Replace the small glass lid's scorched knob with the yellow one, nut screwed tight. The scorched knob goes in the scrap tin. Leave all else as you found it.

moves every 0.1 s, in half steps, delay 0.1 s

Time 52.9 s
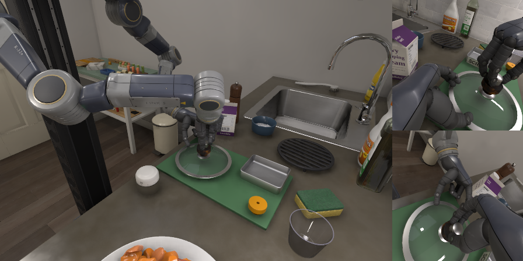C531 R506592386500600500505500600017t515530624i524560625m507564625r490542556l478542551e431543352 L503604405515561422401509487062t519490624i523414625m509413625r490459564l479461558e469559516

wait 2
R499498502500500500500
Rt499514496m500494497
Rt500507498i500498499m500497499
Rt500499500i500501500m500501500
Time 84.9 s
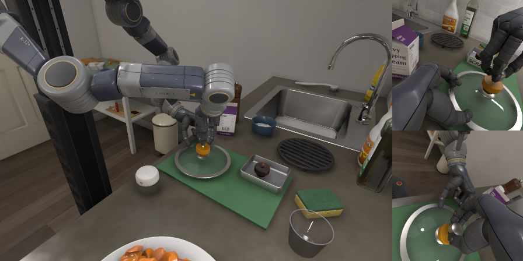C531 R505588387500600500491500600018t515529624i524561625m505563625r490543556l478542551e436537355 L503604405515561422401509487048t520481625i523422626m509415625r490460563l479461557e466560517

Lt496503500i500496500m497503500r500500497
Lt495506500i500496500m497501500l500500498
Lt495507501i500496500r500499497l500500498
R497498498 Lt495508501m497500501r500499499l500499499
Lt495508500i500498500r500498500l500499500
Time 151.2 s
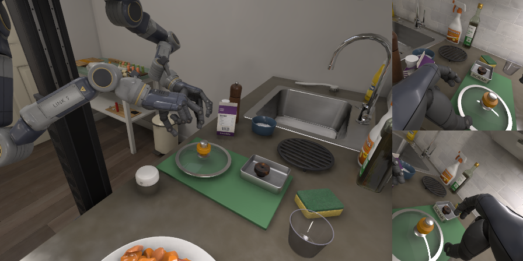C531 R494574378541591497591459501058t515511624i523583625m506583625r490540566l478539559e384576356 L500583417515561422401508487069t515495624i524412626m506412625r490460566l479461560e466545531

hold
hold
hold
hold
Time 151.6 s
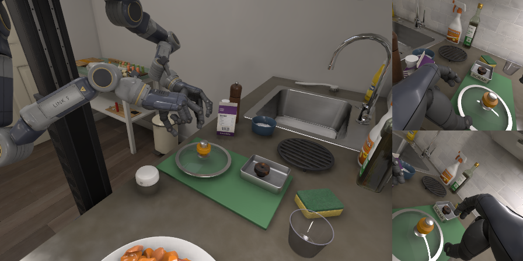C531 R494574378541591497591459501058t515511624i523583625m506583625r490540566l478539559e384576356 L500583417515561422401508487069t515495624i524412626m506412625r490460566l479461560e466545531

done
